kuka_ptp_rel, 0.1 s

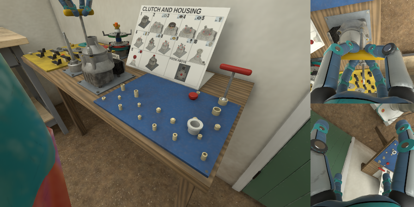R joints 121 70 -77 96 127 -109 -32, 383 -249 1301, 0 0 -100, 0 100 0, 126, tips 0 -73 123, 72 0 123, 0 72 123, -72 0 123. L joints 60 120 -69 112 -71 77 -127, 296 565 1060, 0 2 -100, -70 -71 -1, 18, tips 0 15 122, 16 0 122, 0 -17 122, -16 0 122. Torso joints 482. Base. Head 47 37. Camera 135 64 1089, 54 58 -61, 73 -68 0

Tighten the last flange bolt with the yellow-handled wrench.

L: PTP_REL {A1 -0.91, A2 -0.09, A3 0.78, A4 -0.18, A5 0.24, A6 -0.04, A7 12.02}
L: GRIP(3.8)
